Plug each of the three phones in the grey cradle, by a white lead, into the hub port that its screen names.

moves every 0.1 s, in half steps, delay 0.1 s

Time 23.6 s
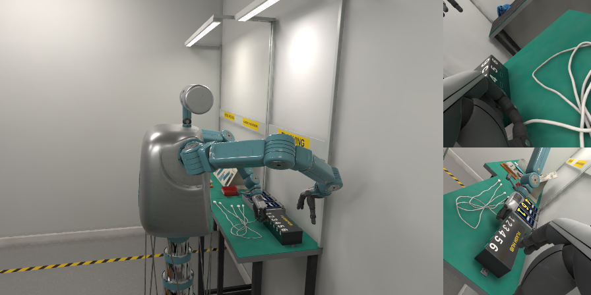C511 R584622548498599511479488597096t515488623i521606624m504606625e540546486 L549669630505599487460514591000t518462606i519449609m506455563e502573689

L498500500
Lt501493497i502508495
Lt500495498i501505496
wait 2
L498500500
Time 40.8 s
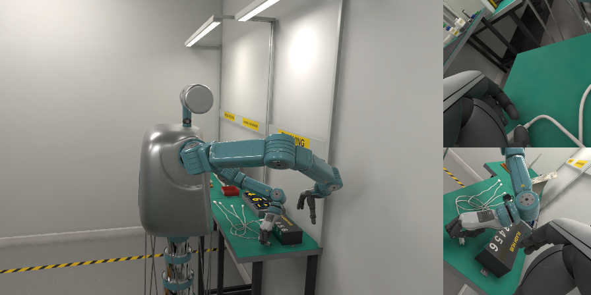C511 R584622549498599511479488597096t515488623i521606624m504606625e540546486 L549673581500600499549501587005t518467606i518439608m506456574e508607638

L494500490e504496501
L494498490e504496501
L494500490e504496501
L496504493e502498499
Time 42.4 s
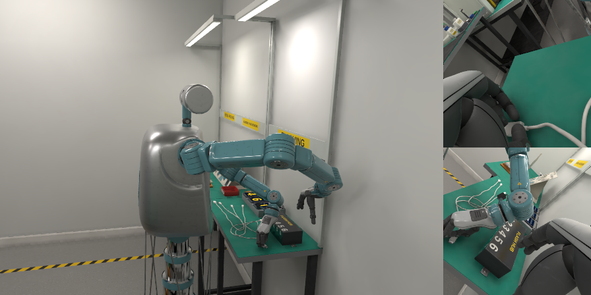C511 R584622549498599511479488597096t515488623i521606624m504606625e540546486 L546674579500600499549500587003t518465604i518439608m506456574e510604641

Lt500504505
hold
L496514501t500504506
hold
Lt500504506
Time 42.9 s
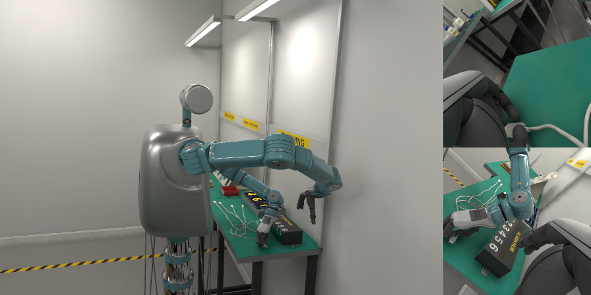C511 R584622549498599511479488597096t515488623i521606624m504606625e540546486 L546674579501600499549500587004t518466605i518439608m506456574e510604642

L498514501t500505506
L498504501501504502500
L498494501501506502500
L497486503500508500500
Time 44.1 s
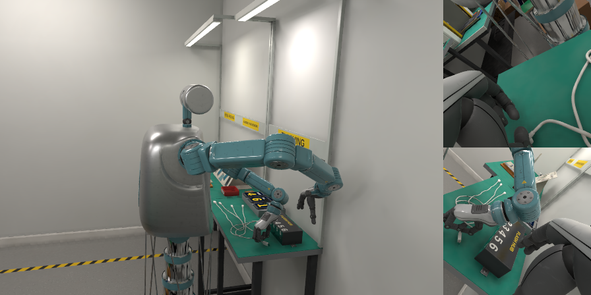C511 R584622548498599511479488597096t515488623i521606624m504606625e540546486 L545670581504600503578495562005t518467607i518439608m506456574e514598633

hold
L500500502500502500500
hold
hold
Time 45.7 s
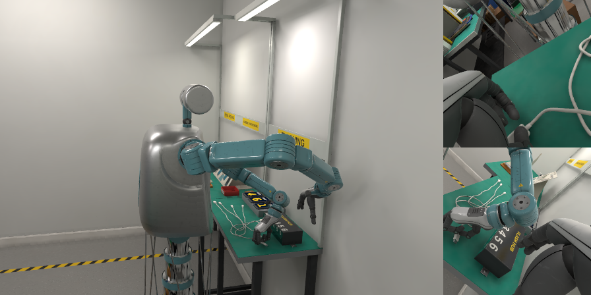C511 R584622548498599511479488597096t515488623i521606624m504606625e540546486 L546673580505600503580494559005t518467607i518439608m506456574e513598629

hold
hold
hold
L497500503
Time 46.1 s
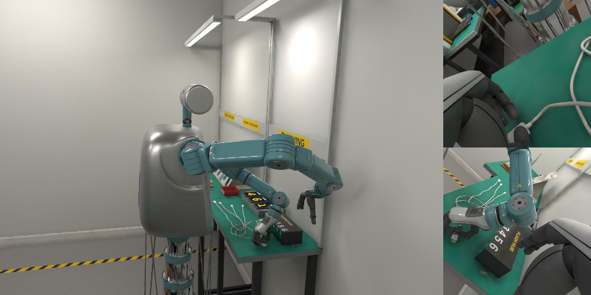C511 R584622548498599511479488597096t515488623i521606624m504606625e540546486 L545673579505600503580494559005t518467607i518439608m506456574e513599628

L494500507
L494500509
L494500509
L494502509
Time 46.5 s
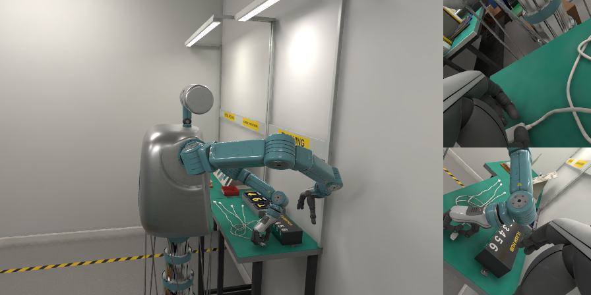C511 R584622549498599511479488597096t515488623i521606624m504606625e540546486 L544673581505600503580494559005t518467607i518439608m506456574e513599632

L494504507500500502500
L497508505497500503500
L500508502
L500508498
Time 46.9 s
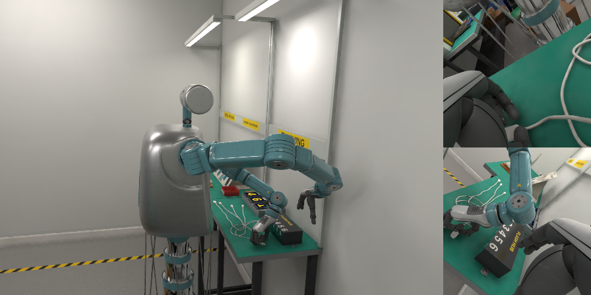C511 R584622548498599511479488597096t515488623i521606624m504606625e540546486 L543675582503600502580496560005t518467607i518439608m506456574e513600632

L499506498500500502500
hold
hold
hold
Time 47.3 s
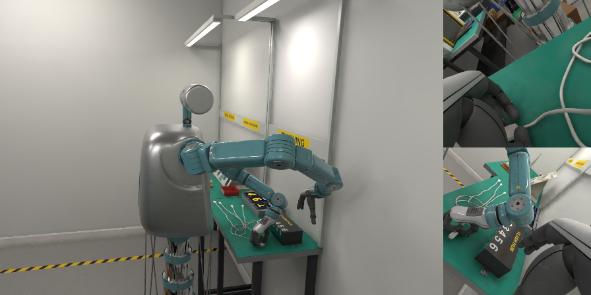C511 R584622548498599511479488597096t515488623i521606624m504606625e540546486 L543675582502600502580497560005t518467607i518439608m506456574e512600631

L500500500500510500500
L500500500500520500500
L498500501500526500500
L498502501500526500500
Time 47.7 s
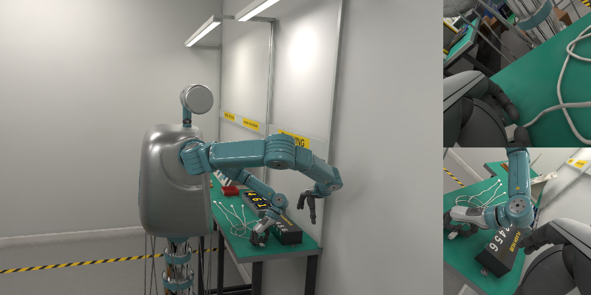C511 R584622548498599511479488597096t515488623i521606624m504606625e540546486 L543675582502600501587497550005t518467607i518439608m506456574e512599626

L500502502500516500500t500499499
L500500500
hold
hold
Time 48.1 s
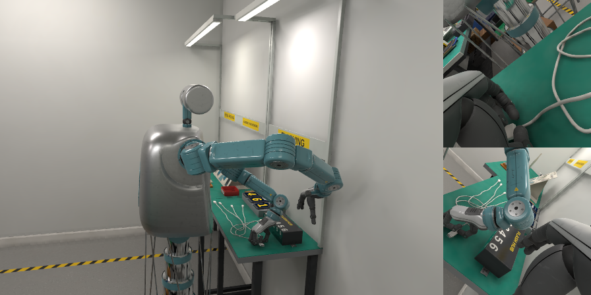C511 R584622548498599511479488597096t515488623i521606624m504606625e540546486 L543675582502600501590497543004t518466606i518439608m506456574e512598623

Lt500501501
hold
Lt500496501i500505500
L502502500
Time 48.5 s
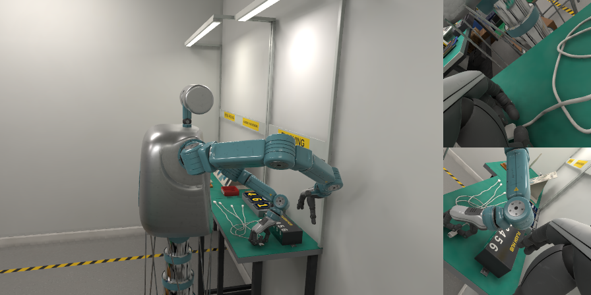C511 R584622548498599511479488597096t515488623i521606624m504606625e540546486 L543675582502600501590497543003t518466607i518440608m506456574e512598623

L504502501t500496500i501505500
L504502501t500503500i501505500
L504502501t500500498i500503498m500500499
Lt501495496i501506496m500500497
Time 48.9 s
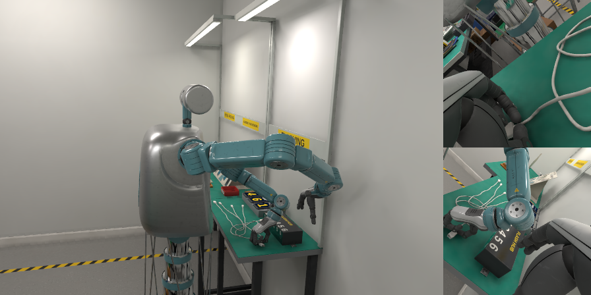C511 R584622548498599511479488597096t515488623i521606624m504606625e540546486 L544676582502600501590497544000t518465606i519446607m506456574e512598620

Lt501490495i501508495
Lm500500497
Lt501492496m500500497
Lt501492496m500500497
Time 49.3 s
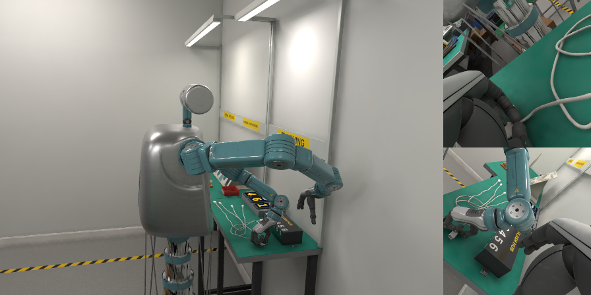C511 R584622548498599511479488597096t515488623i521606624m504606625e540546486 L544676582502600501590497544000t518462605i519447606m506456570e512597620

Li502507497m500500497
L502492500500494500500t501492496m500500497
L504472501500482500500m500500497
L505464503502470499500t500493497i498506497m500500497
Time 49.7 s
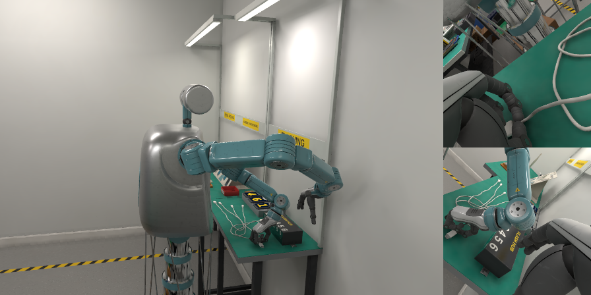C511 R584622548498599512479488597096t515488623i521606624m504606625e540546486 L544674582502600501589497546000t518461605i523448607m506456567e512598622

L503476503506464499500t500496499i497503499m500499498
L504490499511464498500t500497499i497502499m500500501
L505496497513464499500m500500503
L504498499511462498500
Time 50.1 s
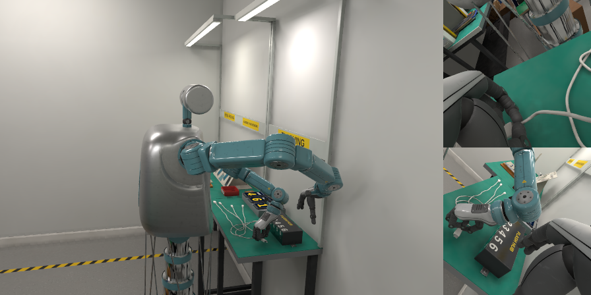C511 R584622548498599512479488597096t515488623i521606624m504606625e540546486 L545670582503600509572492569000t517462606i519447608m506456566e514598636

L504498501511462498500
L504500501511462498500
L506500499513462499500m500500502
L506500499513464499500
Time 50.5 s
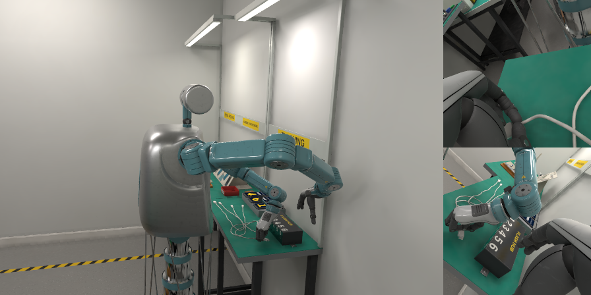C511 R584622548498599511479488597096t515488623i521606624m504606625e540546486 L546670583500598518550484585000t517462606i519447608m506456568e514599641

L504500499513464497500
L504500499513462497500
L506500501511462498500
L506500501511464498500
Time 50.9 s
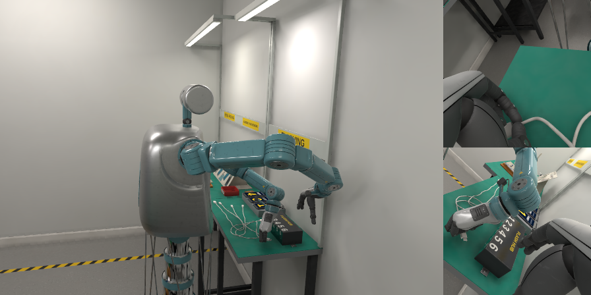C511 R584622549498599511479488597096t515488623i521606624m504606625e540546486 L547670583496597526528476593000t517462606i519447608m506456569e514598643

L506500499513464499500i501504498
L506500499513462497500t501496498m500500499
L506500499513462497500t501495498i501505497
L506502499513462497500m500500498
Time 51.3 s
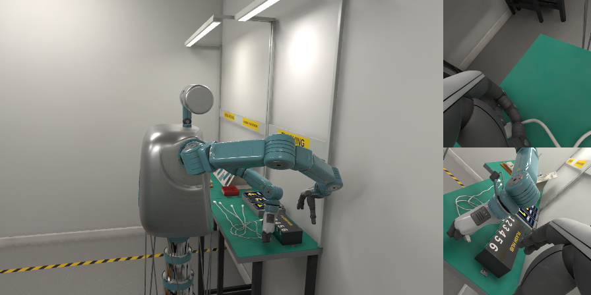C511 R584622548498599511479488597096t515488623i521606624m504606625e540546486 L548670583489594533498466594000t517461606i519447608m506456568e514597645

L506500499511462498500t501494498i501506497
L508500500511466498500t501493497i501506496m500500498
L516502504511472498500i501507496
L521502505506480499500t501492496i501508495m500500498
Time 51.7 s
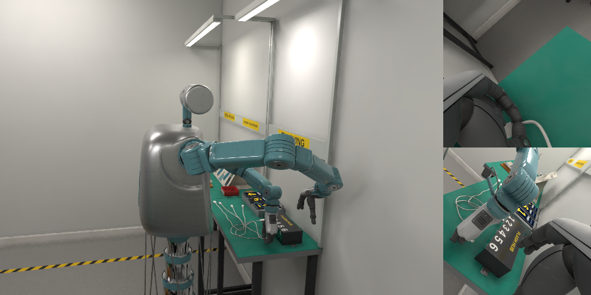C511 R584622549498599511479488597096t515488623i521606624m504606625e540546486 L549670583482591537477460589000t517461606i520447608m506456567e515596644

L525502506
L521502507t502491495i502509494m500499498
L512502503500500498500t502490495
Li502510494
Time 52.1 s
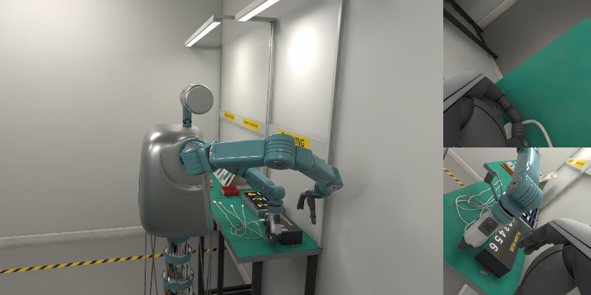C511 R584622549498599511479488597096t515488623i521606624m504606625e540546486 L554670585480591537471459586000t517461606i519447608m506455564e515595641

hold
hold
hold
R500500498502486492500
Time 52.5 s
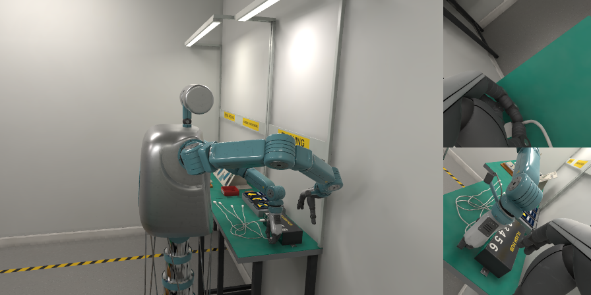C511 R584622548498599511479488597096t515488623i521606624m504606625e540546486 L554670585480591537471459586000t517461606i520447608m506455564e515595641

R500500498504474484500e503500505
R500498500504468482500
R500498500504468482500
R500500498505468481500
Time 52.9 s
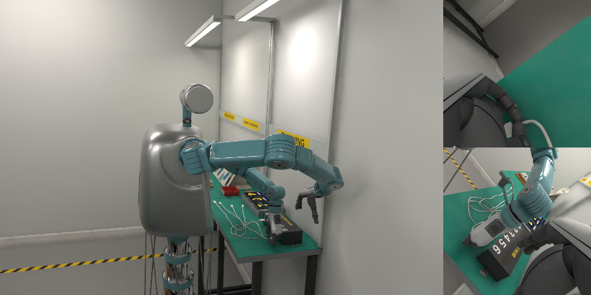C511 R584622548506599514460489591096t515488623i521606624m504606625e541546487 L554670585480591537471459586000t517461606i520447608m506455564e515595641

R502498499506468481500
R502498499506468481500
R502500499504468482500
R502500499504468482500e507492516
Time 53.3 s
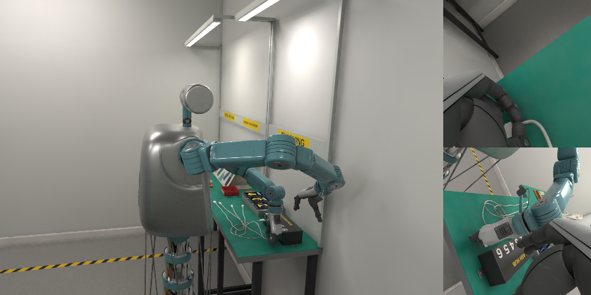C511 R585621548516596522436494577096t515488623i521606624m504606625e541547488 L554670585480591537471459586000t517461606i520447608m506455564e515595641

R504500499506468483500
R504500499506468483500e504496511
R504502499506468483500 L500500500
R504500499505468481500e504494511
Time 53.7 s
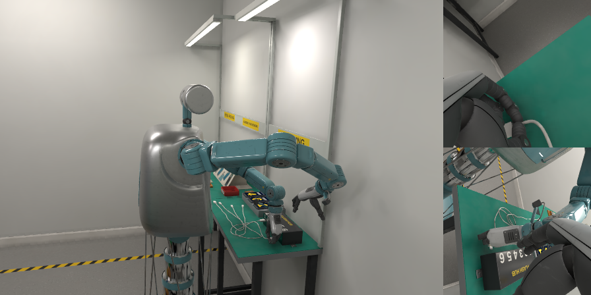C511 R586621548522593529421499562096t515488623i521606624m504606625e542546490 L554670585480591537471459586000t517461606i520447608m506455564e515595641

R504502499505468481500
R504502499506468483500e502494511
R502502499506468483500
R502500499504468482500
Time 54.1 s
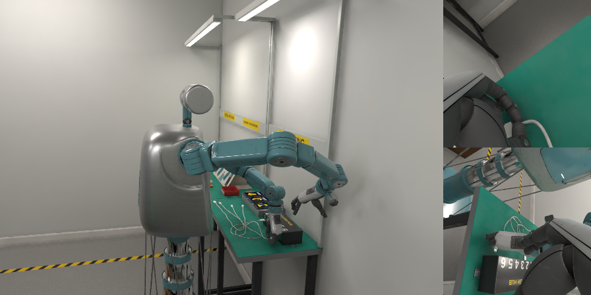C511 R587621549526588539409508542096t515488623i521606624m504606625e543545492 L554670585480591537471459586000t517461606i520447608m506455564e515595641

R503502497504468482500
R502500499506468481500e503498505
R502500499506472483500
R502500500503482488500
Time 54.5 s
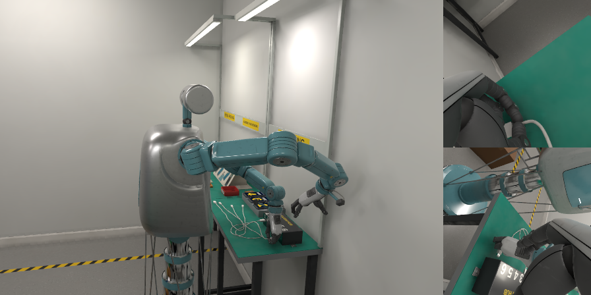C511 R588621548527583549404520520096t515488623i521606624m504606625e543545493 L554670585480591537471459586000t517461606i520447608m506455564e515595641

hold
hold
hold
L502496499497490497500
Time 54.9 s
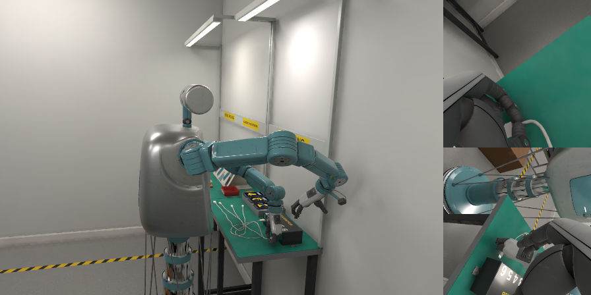C511 R588621549527582551404523515096t515488623i521606624m504606625e543545493 L554670585480591537471459586000t517461606i520447608m506455564e515595641

L503494497495482497500
L502496499495486497500
hold
R500500498
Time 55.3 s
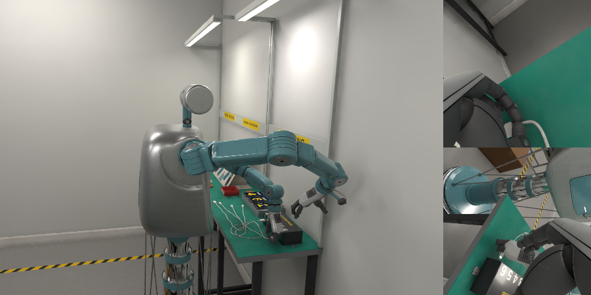C511 R588621549527582550404523515096t515488623i521606624m504606625e543545493 L555669584479592533463462585000t517461606i520447608m506455564e515596644

hold
hold
L504500499
L508500500
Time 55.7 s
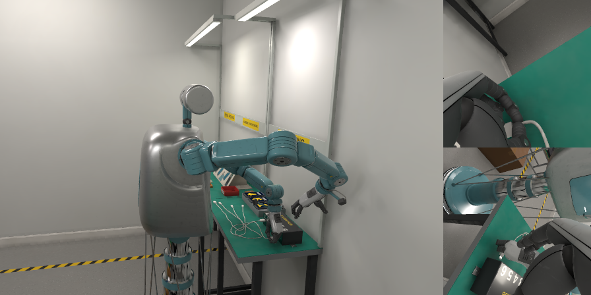C511 R588621548527582550404523515096t515488623i521606624m504606625e543545493 L555670584479592532463462585000t517461606i520447608m506455564e515596644

L510500502
L510500502
L508500502
L508498502
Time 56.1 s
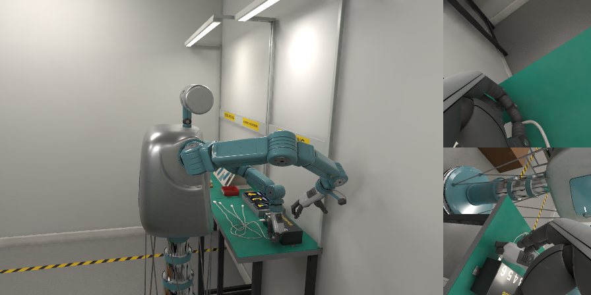C511 R588621548527582550404523515096t515488623i521606624m504606625e543545493 L556670584479592532463462585000t517461606i520447608m506455564e515596643

L509496504
L511496505
L514496503
L516498504
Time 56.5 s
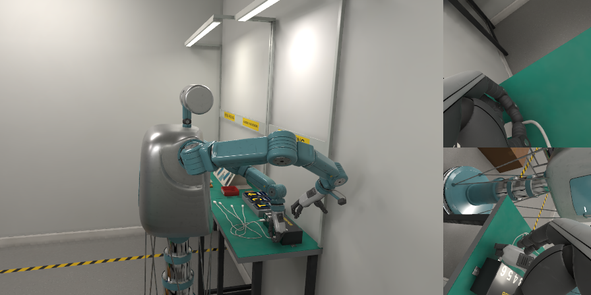C511 R588621548528582550404523515096t515488623i521606624m504606625e543545493 L558669585479592532463462585000t518461606i520447609m506455564e516595642

L518498504
L519500505
L521498507
L522498509
